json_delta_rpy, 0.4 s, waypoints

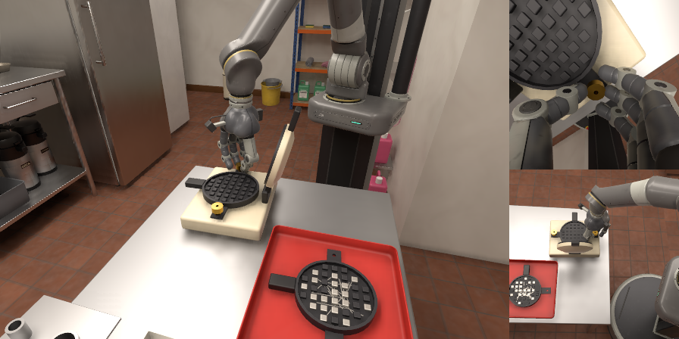R 529 -104 82, -2 -4 -100, -36 -93 5, 22, tips 0 -21 174, 30 14 175, 0 24 179, -30 14 175. Base. Camera 1097 368 497, -69 -51 -51, -60 80 0

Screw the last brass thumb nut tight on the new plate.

{"arm": {"position": {"x": -0.2, "y": -1.0, "z": 0.3}, "rotation": {"roll": 0.0, "pitch": -0.1, "yaw": -0.1}, "grip": 0.20, "thumb": {"thumb_x": 0.0, "thumb_y": -4.9, "thumb_z": 0.4}, "index": {"index_x": 0.0, "index_y": 5.1, "index_z": 0.0}, "middle": {"middle_x": 0.0, "middle_y": 4.7, "middle_z": 0.2}, "ring": {"ring_x": 0.0, "ring_y": 5.2, "ring_z": 0.0}}, "base": {"forward": 0.6, "left": 0.0, "turn_left": 0.0}}
